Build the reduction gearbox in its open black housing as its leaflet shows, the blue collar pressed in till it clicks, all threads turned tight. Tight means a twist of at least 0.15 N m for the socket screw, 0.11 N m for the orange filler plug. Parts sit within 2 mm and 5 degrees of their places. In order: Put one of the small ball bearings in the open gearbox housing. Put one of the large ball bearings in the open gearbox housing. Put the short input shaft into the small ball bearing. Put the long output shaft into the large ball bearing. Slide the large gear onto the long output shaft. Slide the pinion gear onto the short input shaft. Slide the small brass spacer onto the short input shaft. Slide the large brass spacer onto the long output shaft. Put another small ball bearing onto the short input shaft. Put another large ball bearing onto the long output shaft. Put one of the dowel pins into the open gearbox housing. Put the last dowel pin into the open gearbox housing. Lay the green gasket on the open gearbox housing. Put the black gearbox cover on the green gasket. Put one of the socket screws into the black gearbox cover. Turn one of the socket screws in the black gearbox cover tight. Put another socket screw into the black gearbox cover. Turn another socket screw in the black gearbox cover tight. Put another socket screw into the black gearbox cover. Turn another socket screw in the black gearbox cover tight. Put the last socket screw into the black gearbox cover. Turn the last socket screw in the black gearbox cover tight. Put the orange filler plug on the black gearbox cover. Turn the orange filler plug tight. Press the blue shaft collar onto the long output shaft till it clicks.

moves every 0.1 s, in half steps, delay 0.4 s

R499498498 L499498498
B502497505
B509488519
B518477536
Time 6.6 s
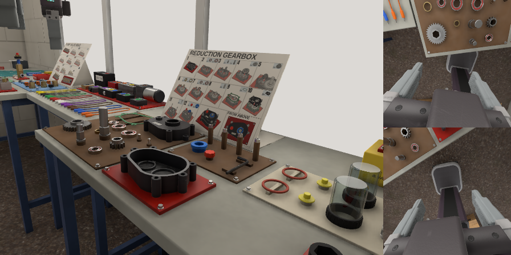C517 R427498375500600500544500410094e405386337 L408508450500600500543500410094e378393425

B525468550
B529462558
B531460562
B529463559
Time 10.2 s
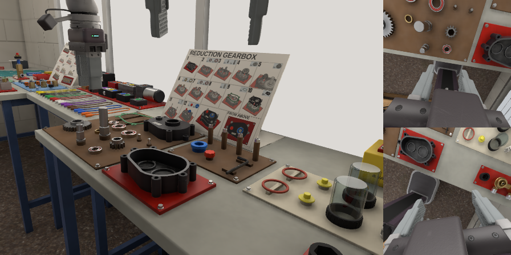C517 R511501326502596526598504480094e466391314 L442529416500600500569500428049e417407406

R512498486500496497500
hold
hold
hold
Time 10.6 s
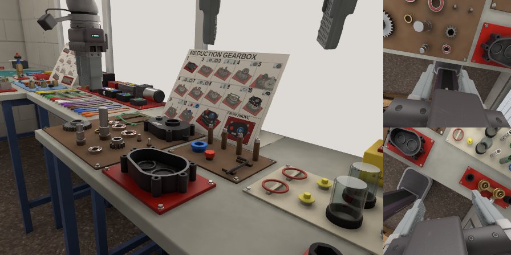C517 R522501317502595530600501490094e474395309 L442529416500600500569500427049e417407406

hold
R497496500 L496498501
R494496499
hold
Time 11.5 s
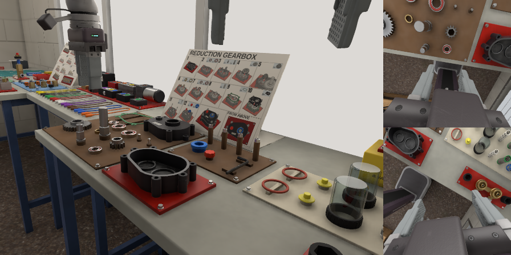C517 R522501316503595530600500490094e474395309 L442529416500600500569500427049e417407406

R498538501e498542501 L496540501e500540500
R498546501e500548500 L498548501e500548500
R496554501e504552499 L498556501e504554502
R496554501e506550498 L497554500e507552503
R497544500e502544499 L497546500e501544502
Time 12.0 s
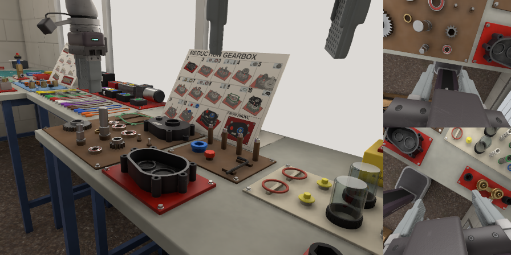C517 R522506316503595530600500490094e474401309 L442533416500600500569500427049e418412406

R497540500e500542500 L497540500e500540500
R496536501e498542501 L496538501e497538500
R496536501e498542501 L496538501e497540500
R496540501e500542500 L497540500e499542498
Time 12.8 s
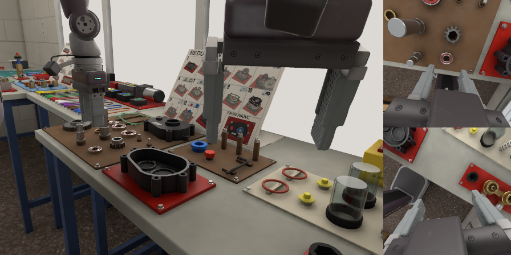C517 R522527316503595530600500490094e475421309 L442554416500600500569500427049e419433406

hold
hold
hold
hold
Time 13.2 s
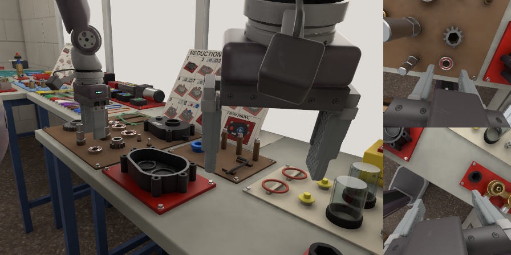C517 R522532316503595530600500490094e473426309 L442560416500600500569500427049e417438406

L497512502500498497500
L496524505
L496534505
L498538504
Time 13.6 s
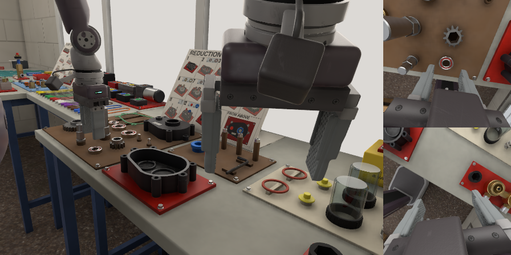C517 R522533316503595530600500490094e474426309 L442560416500600500569500427049e418438406

L498534501
L497526500
L497512500
hold
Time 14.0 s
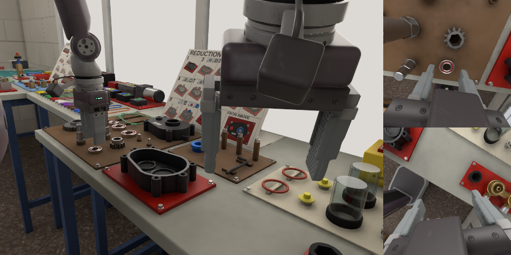C517 R522532316503595530600500490094e474426309 L442566417500600500569500428049e422443408

hold
L497500500500500500460
L497500500500500500460
L497498500500502500460
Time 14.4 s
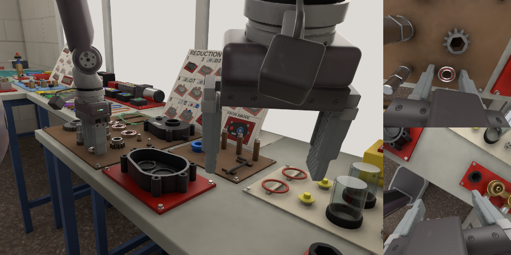C517 R522533316503595530600500490094e474426309 L442571417501600500569500428049e423446409

L496498501500502500490
L496498501500500500490
L498500501500500500490
hold
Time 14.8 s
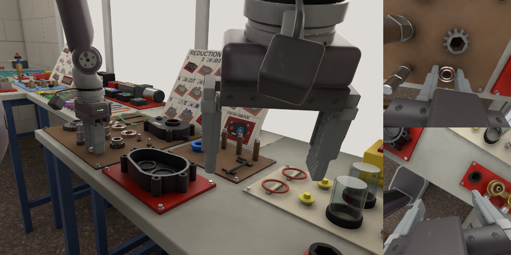C517 R522533316503595530600500490094e474426309 L442571417500600500569500428034e424446409

L497498500
hold
hold
hold
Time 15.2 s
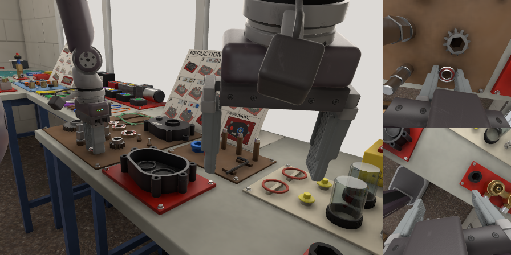C517 R522533316503595530600500490094e474426309 L442571417500600500569500428034e424446409

L497490500
L499480498
L505470494
L516464488
L533464477
L549468465499498498500
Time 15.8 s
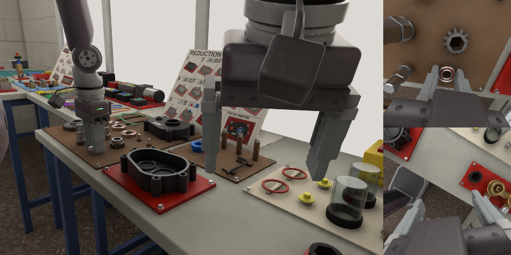C517 R522533316503595530600500490094e474426309 L442569417500600500569500428034e422444408

L565474456
L575480450
L578480447
L578480447
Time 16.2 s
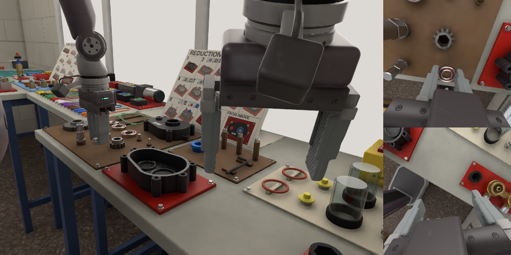C517 R522533316503595530600500490094e474426309 L449561412500600501569500428034e422440403

R496498501 L576482448
L568486451
L557498459
L542512470
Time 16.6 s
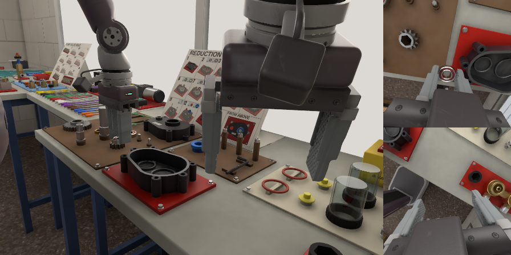C517 R522533316503595530600500490094e474426309 L467557401500600501570500428034e427442394

L523522484
L509522496
L500514500
hold
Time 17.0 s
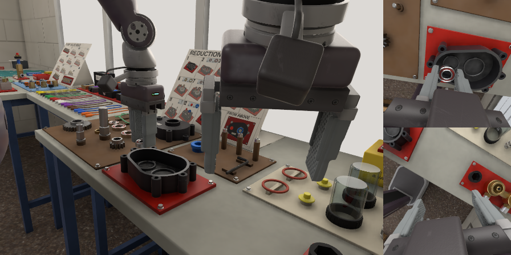C517 R522533316503595530600500490094e473426309 L480557392500600500569500428034e433447389

hold
hold
hold
L496502501
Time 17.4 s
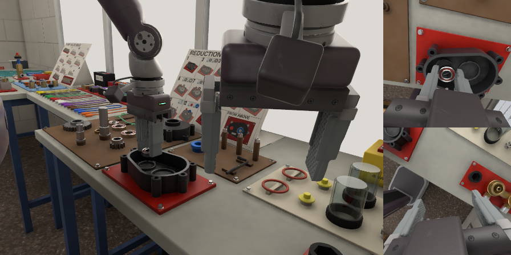C517 R522533316503595530600500490094e473426309 L482560391501600500569499428034e435450389

L494506502
L494510502
L494510502
L496508501
L493508500
L493508500
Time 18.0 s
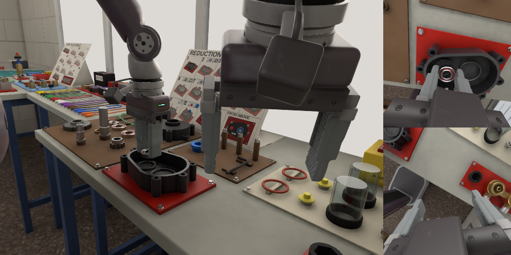C517 R522533316503595530600500490094e473426309 L481561391501600500569500428034e436451389

L496508501
L496508501
L496508501
L496508501501500502500
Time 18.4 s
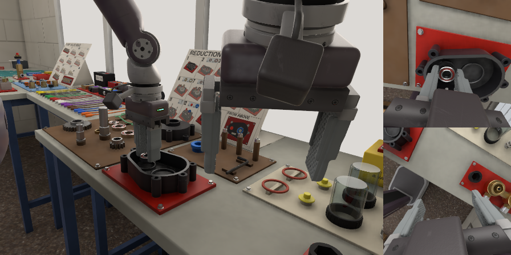C517 R522533316503595530600500490094e473426309 L480564391501600500569500428034e436452389

L497508500
L497504500
hold
hold
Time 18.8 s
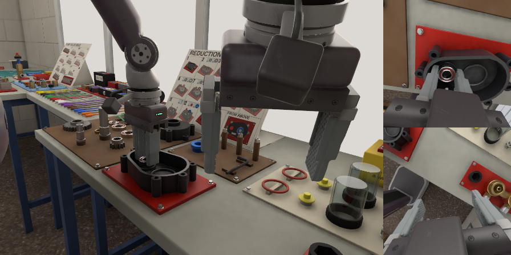C517 R522533316503595530600500490094e473426309 L480566391501600500569500428034e437454389

L498500501
L498500501500500500510
L498498501502500499505
hold
L496490498499500498500
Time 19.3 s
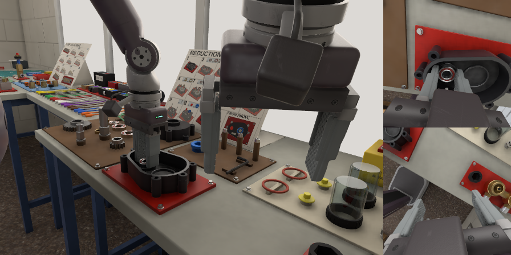C517 R522533316503595530600500490094e474426309 L480567391500600501570501428034e437454389

L494484499497500500500
L496488501
L497494500
hold
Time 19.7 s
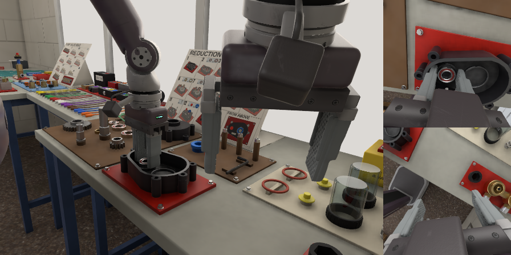C517 R522533316503595530600500490094e473426309 L480566391501600501570500428039e437453389

hold
L497498500500500500479
hold
hold
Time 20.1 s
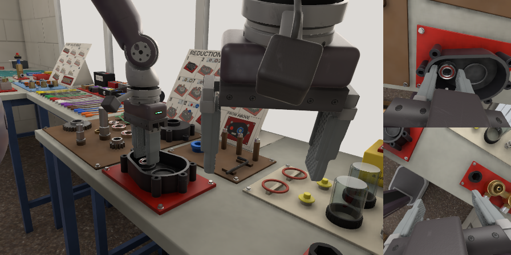C517 R522533316503595530600500490094e473426309 L480565391500600500570500428039e436452389

hold
L498500501
L497506500
L496512501
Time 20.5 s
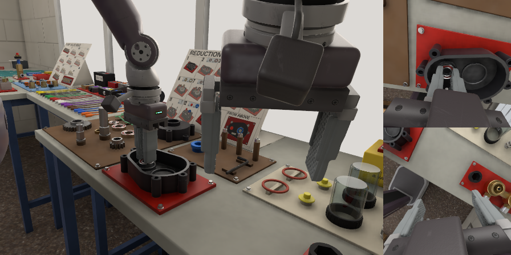C517 R522533316503595530600500490094e473426309 L480565391500600500570500428018e436452389

L496514501
L494518502
L493522500
L493524500
L493524500
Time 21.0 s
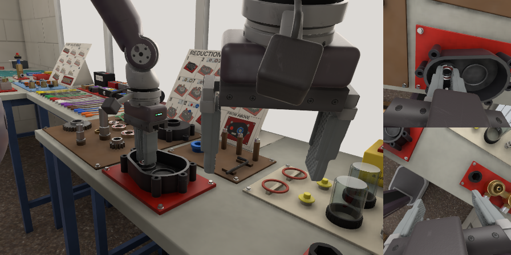C517 R522533316503595530600500490094e474426309 L480566391501600500570500428018e437453389

hold
hold
L496510501
L497498500
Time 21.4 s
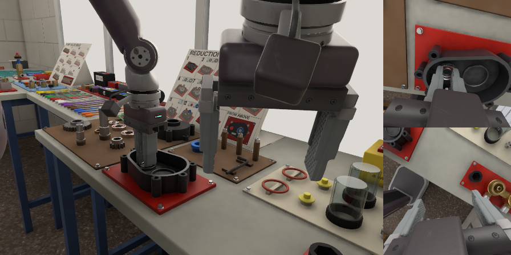C517 R522533316503595530600500490094e474426309 L480567391501600500570500428018e437454389

L497482500
L495466503
L489452515
L484448533
L475466562
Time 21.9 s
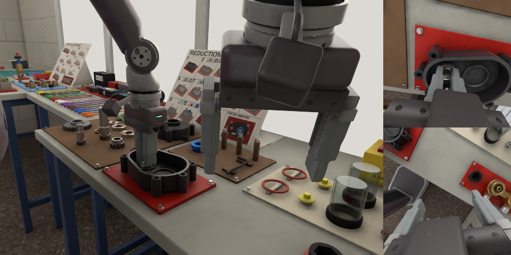C517 R522533316503595530600500490094e473426309 L480566391500600500570500428018e436453389

L465490589500500500540
L460502599500500500540
L457506602501500502523
L457508599
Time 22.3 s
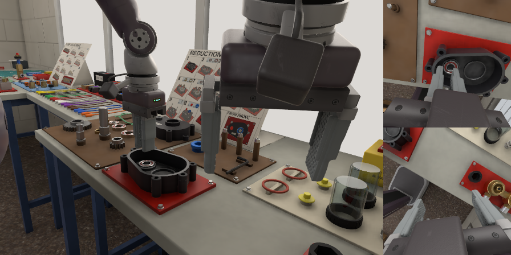C517 R522533316503595530600500490094e473426309 L478557397501600500569500428018e431446393

L457508599
L459508601
L459508601
L463508590
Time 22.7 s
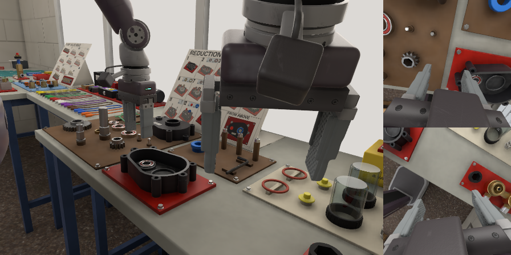C517 R522533316503595530600500490094e473426309 L469557418500600499569499428061e427445406

L469506574
L475504555
L482502537
L489500520
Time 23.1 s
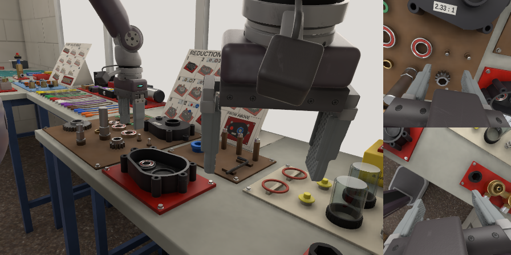C517 R522533316503595530600500490094e474426309 L461559440500600499569499428061e423447419

hold
hold
hold
L499512498
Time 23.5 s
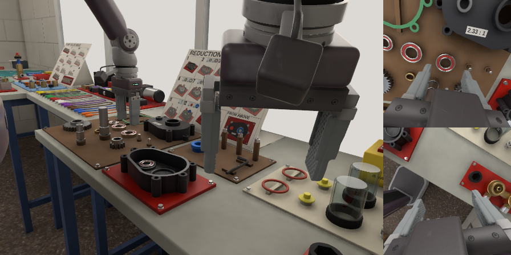C517 R522533316503595530600500490094e474426309 L457560450500600500569500428061e421449424

L499524498
L500534500
L500538500
L499534498
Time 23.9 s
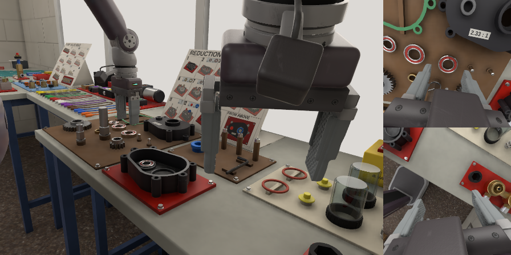C517 R522533316503595530600500490094e474426309 L457560451500600500569500428061e421449424

L499522498
L497510500
hold
hold
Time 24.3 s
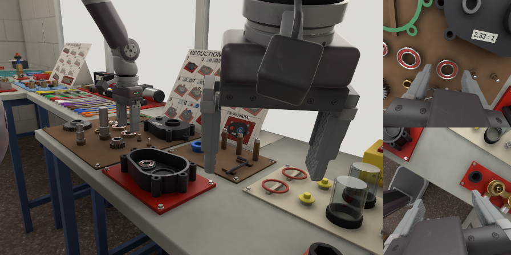C517 R522533316503595530600500490094e474426309 L457568450500600500569500428061e424455426

L497500500500500500460
L497500500500500500460
L497498500500500500460
L497498500500500500490
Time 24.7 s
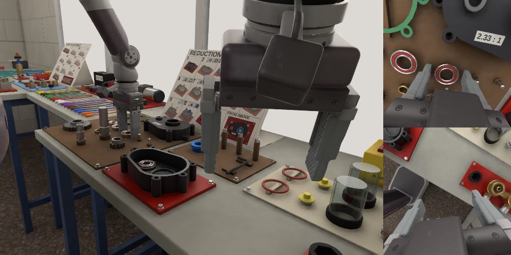C517 R522533316503595530600500490094e474426309 L457571450500600500569500428061e424456426

L497498500500500500490
L497498500500500500490
hold
hold
hold
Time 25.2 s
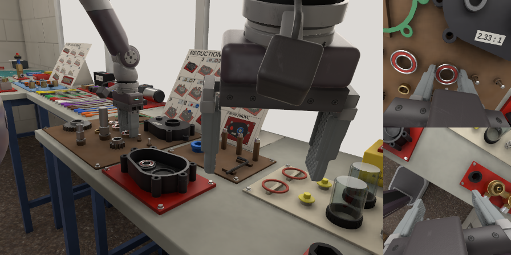C517 R522533316503595530600500490094e474426309 L457571450500600500569500428046e424456426

hold
L498488501
L499476498
L501462492
L508454480
L517454458
L526462437
L537472417
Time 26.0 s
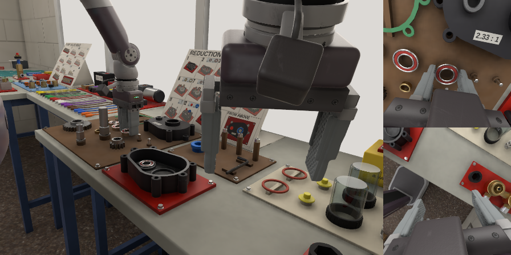C517 R522533316503595530600500490094e474426309 L457567450500600500570500428046e423453424

L542480407
L545486402499500498500
L545490402
L545490402
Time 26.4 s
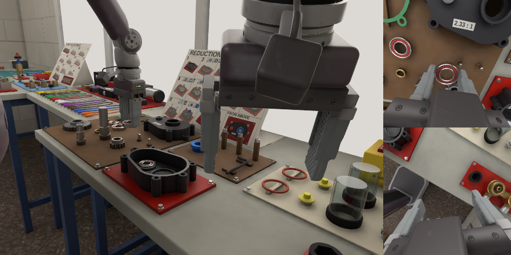C517 R522533316503595530600500490094e474426309 L462558439500600501570501428046e424447415

L544492400
L544492400
L544490403
L542492404
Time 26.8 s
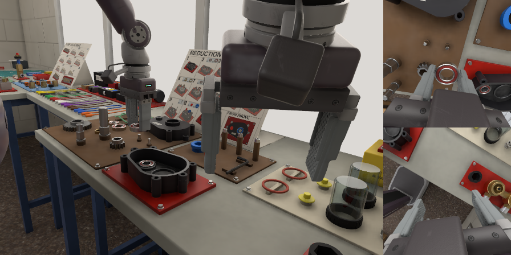C517 R522533316503595530600500490094e474426309 L472556418500600501570501428046e429446402

L541494409
L533506425
L526518443
L516524467
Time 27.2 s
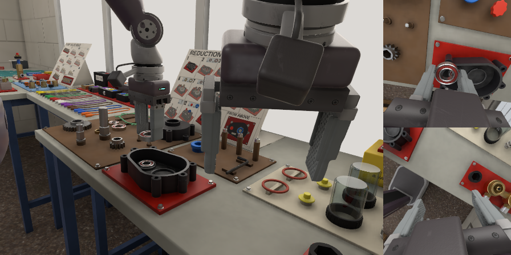C517 R522533316503595530600500490094e473426309 L483554396500600501570501428046e434448390

L505524487
L498516497
L497504500
hold
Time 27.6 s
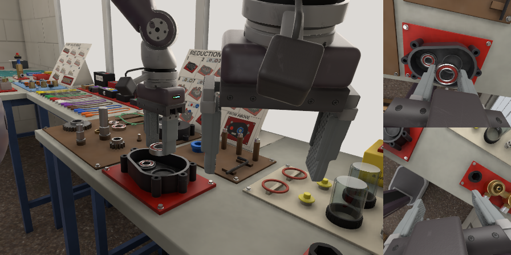C517 R522533316503595530600500490094e473426309 L490556381499600501569501428046e438453383

hold
hold
L496502501
L496506501
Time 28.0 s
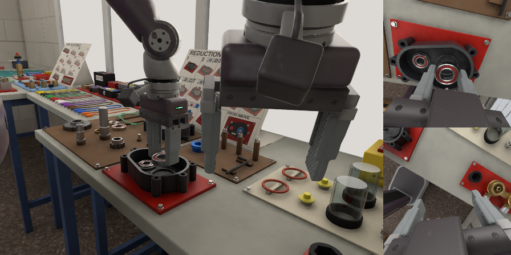C517 R522533316503595530600500490094e473426309 L490559380500600500570500428046e439455383

L498508501
L498508501
L497508500
L497508500
L497506500
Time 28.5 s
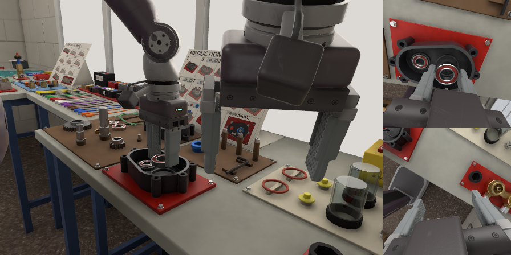C517 R522533316503595530600500490094e473426309 L490561380500600500570500428046e439456383

L497508500
L497508500
L498508501
L498506501
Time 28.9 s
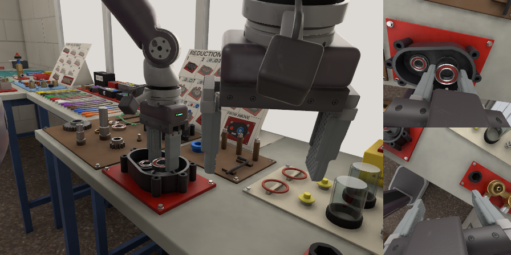C517 R522533316503595530600500490094e473426309 L490563380500600500570500428046e440457383

L496506501
L496508501
L497508500
hold
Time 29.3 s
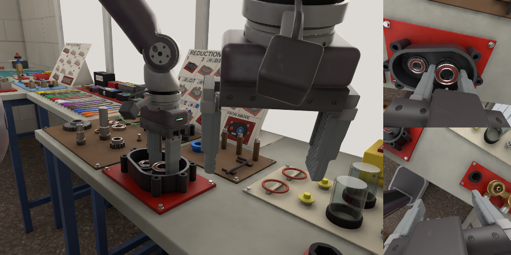C517 R522533316503595530600500490094e473426309 L490565380500600500570500428046e441459383

hold
hold
L497500500
L498498501500500500510
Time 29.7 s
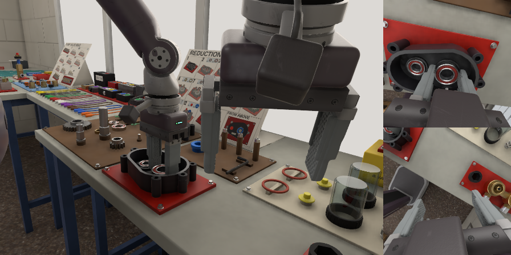C517 R522533316503595530600500490094e473426309 L490567380500600500570500428046e441460383

L498498501500500500506
hold
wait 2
L496490498
L496482498
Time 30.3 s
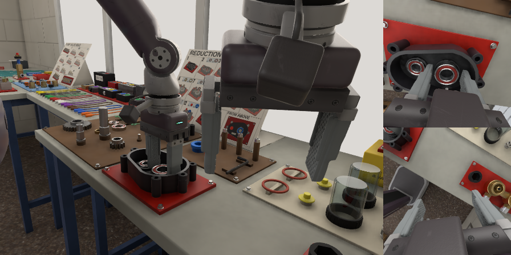C517 R522533316503595530600500490094e473426309 L490567381500600500570501428052e441460383

L497486500
hold
hold
L497498500500500500476
